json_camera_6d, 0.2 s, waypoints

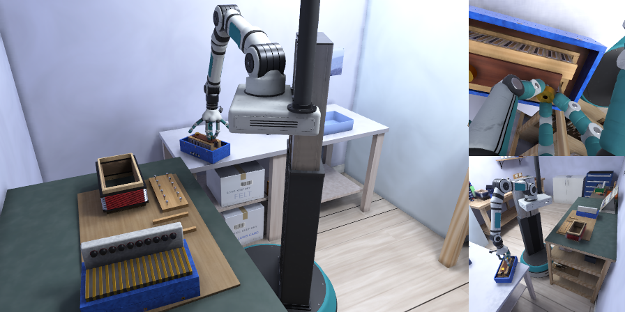R -121 -108 1863, -4 92 40, 16 40 -90, 19, tips 0 -18 147, 112 -36 130, 9 13 146, -12 14 151, -110 -35 130. Base. Camera 1510, -1 -90 -44
{"arm": {"position": [-0.121, -0.108, 1.863], "rotation": [0.986, -0.027, 0.167, 0.163, 0.398, -0.903], "gripper": 0.019, "thumb": [0.000, -0.018, 0.147], "index": [0.112, -0.036, 0.130], "middle": [0.009, 0.013, 0.146], "ring": [-0.012, 0.014, 0.151], "little": [-0.110, -0.035, 0.130]}, "base": [0.000, 0.000, 0.000]}

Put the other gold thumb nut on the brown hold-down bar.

{"arm": {"position": [-0.121, -0.108, 1.862], "rotation": [0.986, -0.027, 0.166, 0.163, 0.396, -0.903], "gripper": 0.004, "thumb": [0.000, -0.013, 0.145], "index": [0.112, -0.036, 0.129], "middle": [0.009, 0.013, 0.147], "ring": [-0.008, 0.008, 0.148], "little": [-0.112, -0.036, 0.129]}, "base": [0.000, 0.000, 0.000]}
